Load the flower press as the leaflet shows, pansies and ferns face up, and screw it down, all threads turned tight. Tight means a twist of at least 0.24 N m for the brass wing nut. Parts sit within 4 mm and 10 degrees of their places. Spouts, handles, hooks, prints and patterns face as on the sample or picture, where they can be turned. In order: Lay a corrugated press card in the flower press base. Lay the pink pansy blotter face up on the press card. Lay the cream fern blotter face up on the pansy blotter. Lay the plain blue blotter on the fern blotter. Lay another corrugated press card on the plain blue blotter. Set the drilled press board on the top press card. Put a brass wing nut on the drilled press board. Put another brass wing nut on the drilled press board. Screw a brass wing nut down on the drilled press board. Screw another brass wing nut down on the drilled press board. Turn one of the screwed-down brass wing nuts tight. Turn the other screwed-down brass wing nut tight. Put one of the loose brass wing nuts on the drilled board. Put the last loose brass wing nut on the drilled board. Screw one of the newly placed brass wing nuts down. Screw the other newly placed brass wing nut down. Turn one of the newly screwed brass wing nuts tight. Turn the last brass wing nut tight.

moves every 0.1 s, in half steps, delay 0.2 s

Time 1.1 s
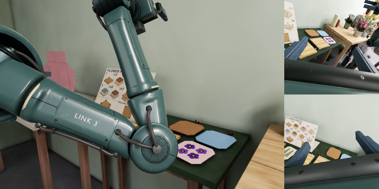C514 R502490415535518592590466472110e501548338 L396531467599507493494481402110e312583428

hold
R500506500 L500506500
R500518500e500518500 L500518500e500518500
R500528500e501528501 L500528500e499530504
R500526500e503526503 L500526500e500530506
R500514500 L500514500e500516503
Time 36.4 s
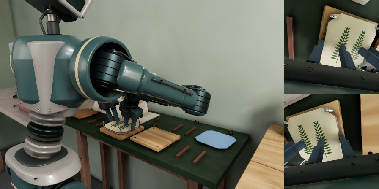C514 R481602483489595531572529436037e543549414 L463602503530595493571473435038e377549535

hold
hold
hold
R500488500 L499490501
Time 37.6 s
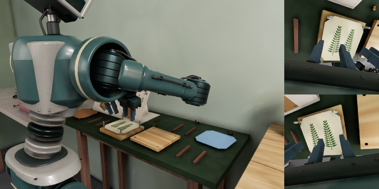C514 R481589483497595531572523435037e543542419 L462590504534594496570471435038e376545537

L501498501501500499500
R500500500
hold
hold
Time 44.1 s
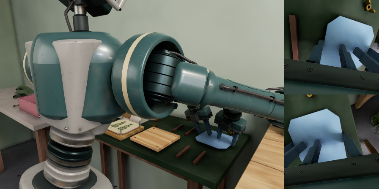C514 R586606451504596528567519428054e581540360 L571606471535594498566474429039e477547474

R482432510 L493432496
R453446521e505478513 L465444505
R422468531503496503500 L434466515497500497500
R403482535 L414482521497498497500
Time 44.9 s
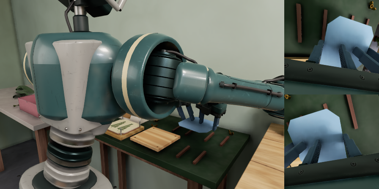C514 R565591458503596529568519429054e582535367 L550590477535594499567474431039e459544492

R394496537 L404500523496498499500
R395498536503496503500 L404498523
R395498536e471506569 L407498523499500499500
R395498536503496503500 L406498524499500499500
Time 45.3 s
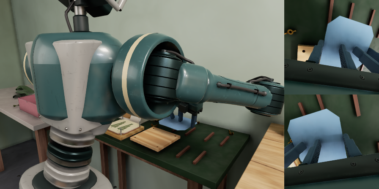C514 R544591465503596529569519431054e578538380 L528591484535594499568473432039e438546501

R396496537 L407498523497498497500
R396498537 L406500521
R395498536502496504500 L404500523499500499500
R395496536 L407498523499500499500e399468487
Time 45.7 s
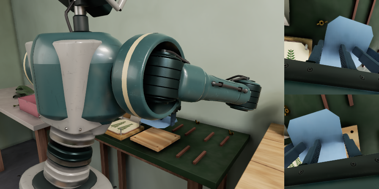C514 R522591471503596529571519432054e571539395 L506590490535594499570473433039e416544503

R394496537503496503500 L407498523
R395496536 L406498521497498497500
R398498536503496503500 L409500521
R405500534 L419502519
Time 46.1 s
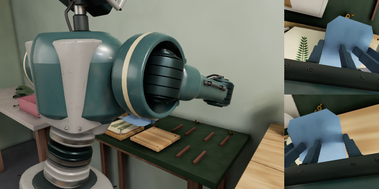C514 R501591478502596529572519433054e559541410 L485590497535594500570473434039e393538501

R417504529 L431506515
R436508522 L451510509
R455510515 L470512502
R473506511 L489508498
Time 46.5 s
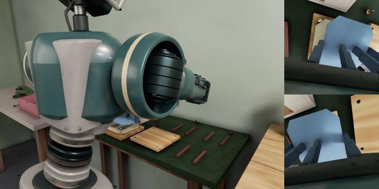C514 R484592484502596529573518434054e544541420 L467591502535594500571473435039e375530493

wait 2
L507498490
L507500490
R493502504500498503500 L507504490494500497500
R493508504 L508510491
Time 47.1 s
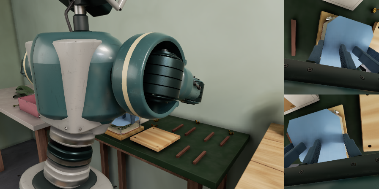C514 R480593485502596529573519434054e539542423 L463593503535594500571473435039e371527490

R492510506 L507514493494502497500
R492510506 L507514493
R493514504 L507518490
R493520504 L507522490
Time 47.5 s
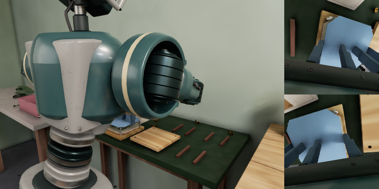C514 R480595485502596528573518434054e539543423 L463595503535594499571472436039e372528491

R493522504 L508522491
R493518504 L508520491
R493508504 L508512491
hold
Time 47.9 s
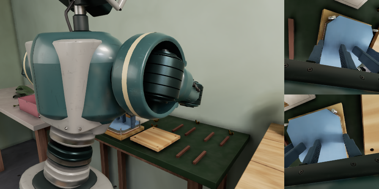C514 R480599485502596528573518434054e539545422 L463598503535594498571472436039e372529491

R492498506 L505500491
hold
hold
L508500491
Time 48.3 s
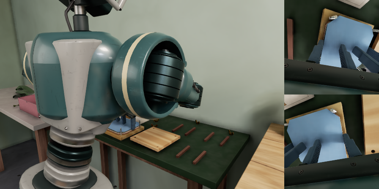C514 R480601485502596528573518434054e538546422 L463601503535594499571472436039e372530491

hold
R493498504
R496498502 L505498494
R499498499 L504498496
R500498500500500503500 L501498499497500497500
R501498499 L499498501
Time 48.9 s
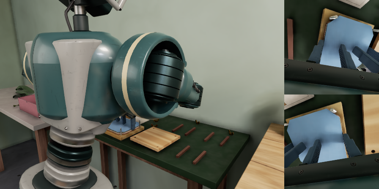C514 R480601485502596528573518434054e539546422 L463601503535594498571472436038e372530491

R503500497 L496500502
R504500496 L494500503
R503500497
hold
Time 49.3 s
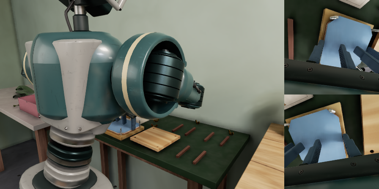C514 R481601484501596528573519434053e540546421 L462601503536593497571471436038e372529491

hold
R500482500 L500482500
R501462499501500501500 L500464500
R504450496504500507500 L500454497502502507500
R505452491505500513500 L501454493503504514500
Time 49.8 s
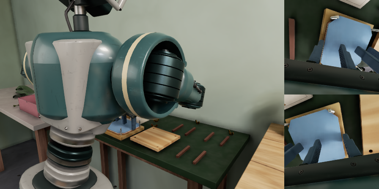C514 R481599484501596528573519434053e540545421 L462599504536593497571470436038e371529490

R505466491505500515500 L504466493503504514500
R504482493505500513500 L501482496503502511500
L500494497502502507500
L501498499
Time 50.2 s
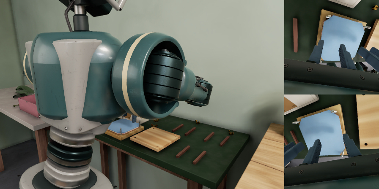C514 R482590482493595531571527435053e546543419 L463590503529596498572477434038e373528492

hold
R500500500
hold
B500502500
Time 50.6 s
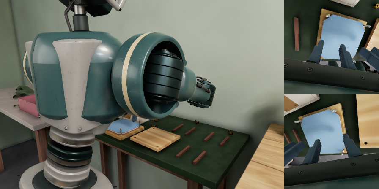C514 R482589482490594532570529435053e547544418 L463589502526597499572480434038e374529493

B500506500
B500509500
B500513500
B500516500
B500520500
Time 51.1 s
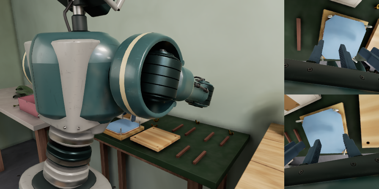C514 R480589483490594532570529435053e546544419 L461589504526597499572480434038e373529494

B500523500
B500526500
B500528500
B499530500
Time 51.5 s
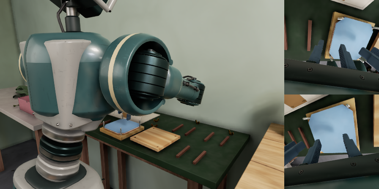C514 R474589489490594532570529435053e539544425 L455589509526597499572480434038e366529500

B499532500
B500535499
B500536499
L499502501 B500537500
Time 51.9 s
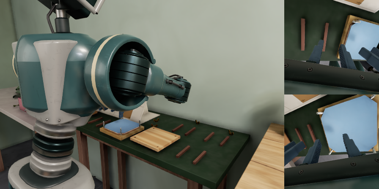C514 R464589497490594532570529435053e529544433 L445589517526597499572480433038e356529508

B500538500
B500538500
B499538500
B499538500
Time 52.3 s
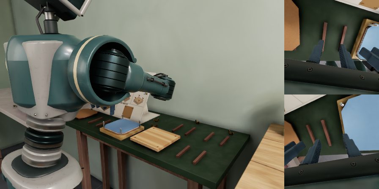C514 R451589508490594532570529435053e516544443 L432589528526596499572480433038e344529519

B500537500
B500535500
B500534500
B500532499
